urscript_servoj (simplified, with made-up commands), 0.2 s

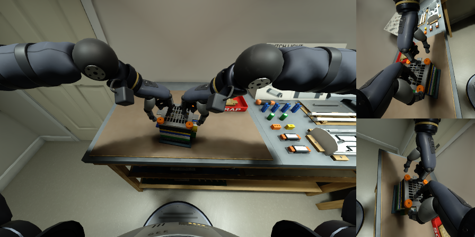R joints 113 45 -90 131 89 -62 41, 391 -47 176, 1 1 -100, 63 77 1, 22, tips 15 21 124, 15 72 126, 6 44 74, -10 40 66, -21 40 60. L joints 116 47 -95 127 99 -56 22, 404 55 176, 1 -1 -100, -50 87 -1, 22, tips 15 -21 124, 15 -73 125, 6 -43 74, -9 -40 66, -22 -39 59. Torso joints 616. Base. Head 0 48. Camera 129 0 466, 67 0 -74, 0 -100 0
right: servoj([1.9738, 0.7906, -1.5665, 2.2888, 1.5621, -1.0828, 0.7176])
right: rq_move(196)
right: set_thumb([0.015, 0.021, 0.124])
right: set_index([0.015, 0.072, 0.126])
right: set_middle([0.006, 0.044, 0.074])
right: set_ring([-0.010, 0.040, 0.066])
right: set_little([-0.021, 0.040, 0.060])
left: servoj([2.0229, 0.8269, -1.6629, 2.2097, 1.7241, -0.9688, 0.3896])
left: rq_move(197)
left: set_thumb([0.015, -0.021, 0.124])
left: set_index([0.015, -0.073, 0.125])
left: set_middle([0.006, -0.043, 0.074])
left: set_ring([-0.009, -0.040, 0.066])
left: set_little([-0.022, -0.039, 0.059])
set_torso([0.616])
set_base([0.000, 0.000, 0.0000])
set_head([-0.0016, 0.8370])

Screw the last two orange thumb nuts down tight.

right: servoj([1.9288, 0.8087, -1.5377, 2.2455, 1.6648, -1.0528, 0.4674])
right: set_thumb([0.015, 0.020, 0.125])
right: set_little([-0.020, 0.040, 0.060])
left: servoj([2.0506, 0.8139, -1.6804, 2.2349, 1.6554, -0.9821, 0.5427])
left: set_thumb([0.015, -0.022, 0.125])
left: set_ring([-0.010, -0.040, 0.066])
left: set_little([-0.021, -0.039, 0.059])
set_base([0.000, 0.000, 0.0003])
